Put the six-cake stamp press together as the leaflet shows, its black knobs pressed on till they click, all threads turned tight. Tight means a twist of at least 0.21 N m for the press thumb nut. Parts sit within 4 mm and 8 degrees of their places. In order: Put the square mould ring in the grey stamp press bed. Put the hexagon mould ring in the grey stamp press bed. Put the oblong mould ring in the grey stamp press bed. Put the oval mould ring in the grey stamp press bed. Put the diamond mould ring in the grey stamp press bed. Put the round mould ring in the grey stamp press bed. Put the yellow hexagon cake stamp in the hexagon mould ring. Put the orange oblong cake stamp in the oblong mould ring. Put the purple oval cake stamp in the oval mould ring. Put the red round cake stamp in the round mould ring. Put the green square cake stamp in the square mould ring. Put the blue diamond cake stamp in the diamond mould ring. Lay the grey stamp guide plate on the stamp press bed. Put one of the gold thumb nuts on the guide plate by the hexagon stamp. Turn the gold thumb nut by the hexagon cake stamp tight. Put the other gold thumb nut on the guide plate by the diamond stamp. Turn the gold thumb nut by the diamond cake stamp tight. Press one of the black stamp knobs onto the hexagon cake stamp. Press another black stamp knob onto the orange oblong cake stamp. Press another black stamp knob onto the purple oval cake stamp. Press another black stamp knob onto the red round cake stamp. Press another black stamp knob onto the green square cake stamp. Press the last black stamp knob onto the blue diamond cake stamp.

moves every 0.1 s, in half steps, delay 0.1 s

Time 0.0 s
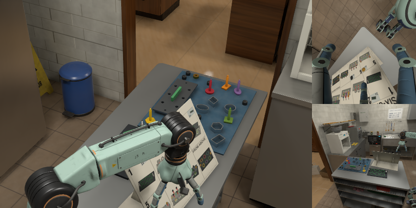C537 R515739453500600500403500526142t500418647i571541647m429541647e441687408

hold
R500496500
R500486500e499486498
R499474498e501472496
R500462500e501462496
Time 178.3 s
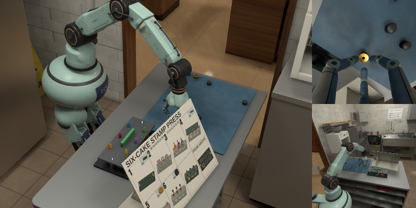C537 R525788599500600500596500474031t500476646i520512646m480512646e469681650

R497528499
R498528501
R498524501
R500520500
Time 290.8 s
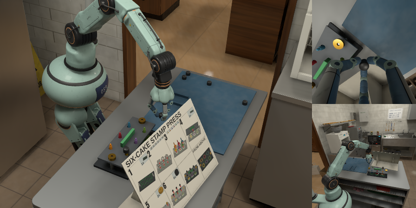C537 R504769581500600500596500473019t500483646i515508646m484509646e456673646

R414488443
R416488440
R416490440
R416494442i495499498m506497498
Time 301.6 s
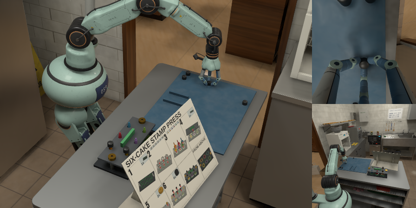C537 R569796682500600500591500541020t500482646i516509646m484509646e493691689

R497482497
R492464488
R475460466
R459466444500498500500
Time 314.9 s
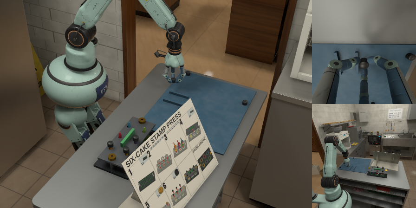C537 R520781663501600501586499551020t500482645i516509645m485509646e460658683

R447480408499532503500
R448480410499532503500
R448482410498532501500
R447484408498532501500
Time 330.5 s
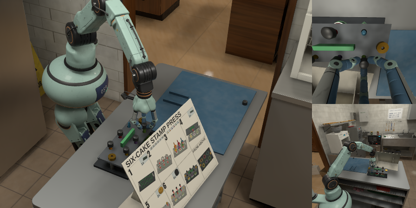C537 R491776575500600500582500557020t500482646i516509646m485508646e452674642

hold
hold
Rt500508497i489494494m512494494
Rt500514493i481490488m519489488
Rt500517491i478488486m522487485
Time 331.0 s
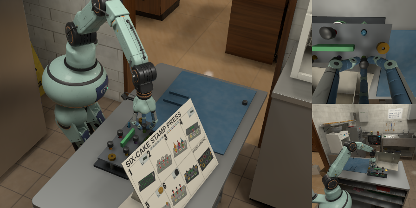C537 R491776575500600500582500557019t500482646i515509646m485508646e452674642

hold
R500502500
R500506500i480488487
R500510500500498500500
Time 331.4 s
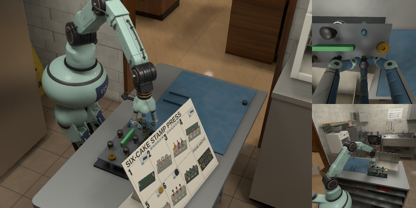C537 R491777575500600500582500557017t500483645i514508645m486508645e452674642

R500512500
R500510500
R500512500
R500516500
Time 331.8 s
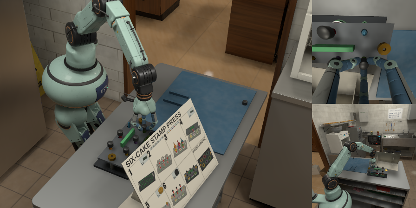C537 R491778575500600499582500558017t500483645i514508645m486508645e452674642

R500520500
R500524500i481489488m520488487
R501500497500500500500
R500500500
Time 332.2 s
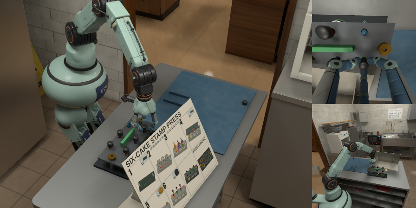C537 R491779575501600499582500558016t500483645i514508644m487508644e452675642

hold
hold
hold
hold
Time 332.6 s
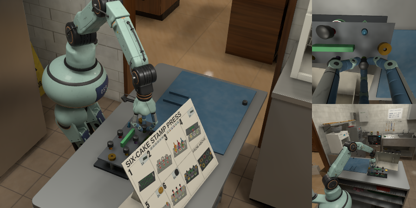C537 R491778575501600499582500558016t500483645i514508644m486508644e452674642

R498502501t500514493i483490490m518490490
Rt500506498i493496497m508496497
R499500503t500499500i501500500m499500500
R499496503t500497500i502501500m498501500
R500480500t500496500i503502500m497502500
R505464502
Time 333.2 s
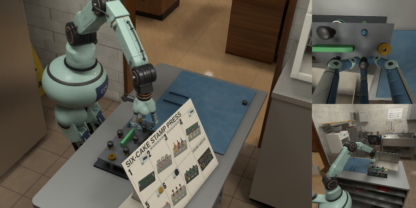C537 R491778575501600499582500558021t500481646i516509645m485509645e452674642

R527460516
R555464531t500499500i502501500m498501500
R579476544499500498500t500498501i503502501m497502501
R592486551498498494500t500497501i503502501m496502501
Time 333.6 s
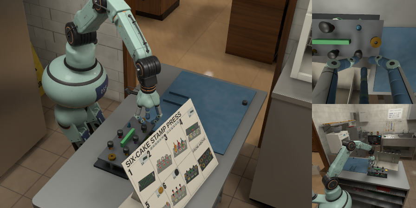C537 R496770579501600499582500558026t500478646i518511645m483510645e453672646

R593492554497496492500i503502501
R594494556497496491500i502501501
R595498554496496489500t500499500
R594500552496496489500m499501501
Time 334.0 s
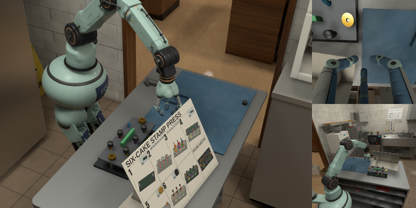C537 R517768591505600497580498559033t500475646i521512646m479512646e460671652

R593502554496496489500
R596502556496494489500
R593504554498494488500
R595506554498496488500
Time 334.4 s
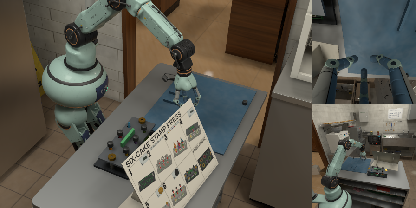C537 R537768603513599494578493562034t500475646i522513646m478513647e467673658

R595508554495496487500
R593510554495494487500
R593510554496494489500
R592512552496496489500
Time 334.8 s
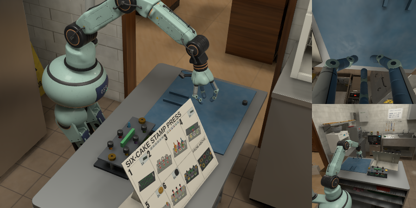C537 R561770616523597492574488566034t500475646i522513646m478513647e477680663

R592514552498496488500
R595516554498496488500
R592520552495496487500
R592524552495494487500
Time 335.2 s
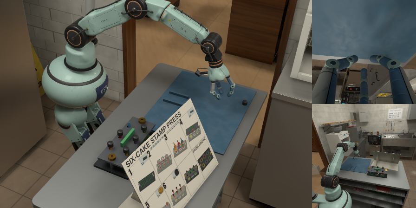C537 R579773627529595491572485568034t500475646i522513646m478513647e485687667

R587528550497496491500
R584534547499498492500
R573538538
R555538530
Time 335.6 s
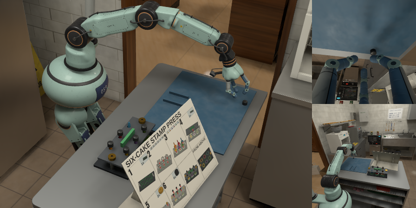C537 R598779638536593490569481570034t500475646i522513646m478513647e495703671

R534536518
R518530509
R507516502
hold
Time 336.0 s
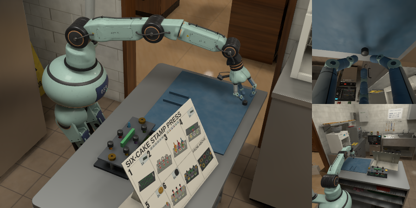C537 R606786643537593490569481570034t500475646i522513646m478513647e500718673

R500500500
hold
hold
hold
R500510500497498499500
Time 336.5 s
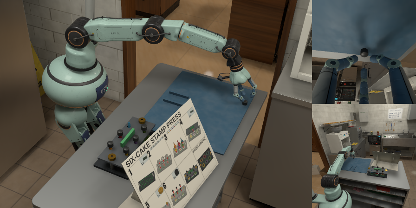C537 R607787643537592490568480570034t500475646i522513646m478513647e500719673

R501522502
R499528503
R500528500
R500524500
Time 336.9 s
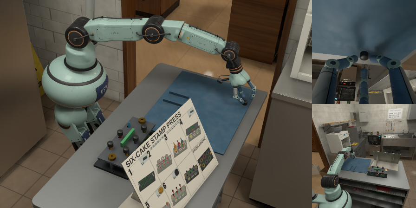C537 R607791643538592489568481571034t500475646i522513646m478513647e501719673

R500520500
R498512501
R500506500
hold
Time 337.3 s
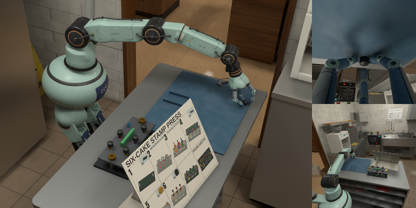C537 R607794643538592489568481571034t500475646i521513646m478513647e501720673

R500504500
Rt500498501i501500501
hold
Rt500503501i497497501m505497500
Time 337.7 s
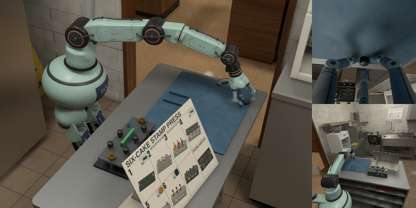C537 R607794643538592489568481571034t500476646i521513647m478513647e501720673

Ri496497500
Rt500505500i495497500m505497500
Ri498499500m502499500
Rt500504499i495497498m505497498
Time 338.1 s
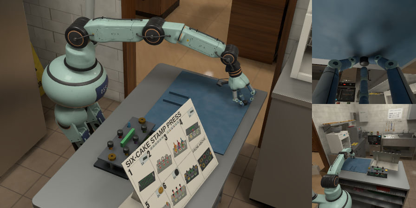C537 R606795643538592489568481571024t500480646i517510647m483510647e501720673

Rt500505498i493495496m508495496
hold
Ri495497498m505497498
Rt500502499i496498499m504498499
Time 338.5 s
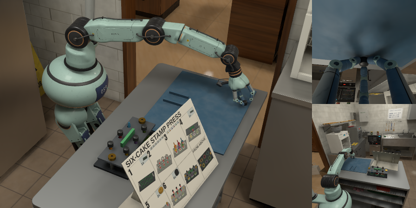C537 R607795643538592489568481571020t500482646i515509646m484509646e501720673

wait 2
R495496498
R486492496
R470492492
R453496487
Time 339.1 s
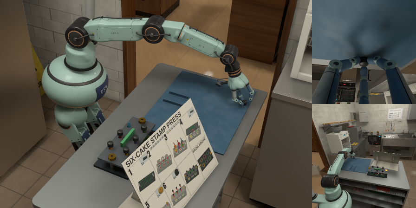C537 R604794643538592489568481571020t500482646i515509646m484509647e499713673

R443498484
R441498482
R441500482
R441500482
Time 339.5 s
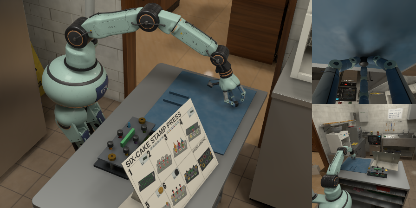C537 R592793639538592489568481571020t500482646i515509646m485509647e492698671

R441500482
R441500482
R441500482
R443500484
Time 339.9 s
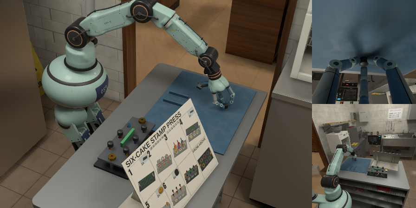C537 R579794635538592489568480571020t500482646i515509646m485509647e486688669

R444500486
R449502486
R464506489
R480508492
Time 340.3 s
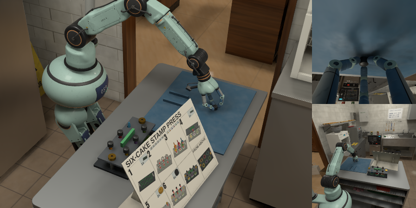C537 R569794632538592489568481571020t500482646i515509646m485509647e482683668

R490508497
Rm503497498
hold
Rt500503499i495497498m505496497
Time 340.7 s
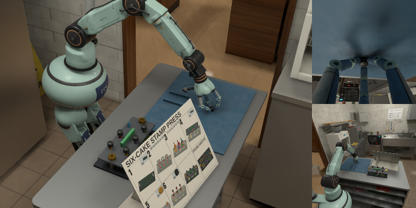C537 R566795631538592489568481571020t500482646i515509646m484509646e481682667

Rt500504499m506496497
Ri495497497
Rt500503499i496497498m505497498
R502502499t500501499i499499499m502499499
R502500499t500499500i501501500m499501500
Rt500496500i503502500m497502500
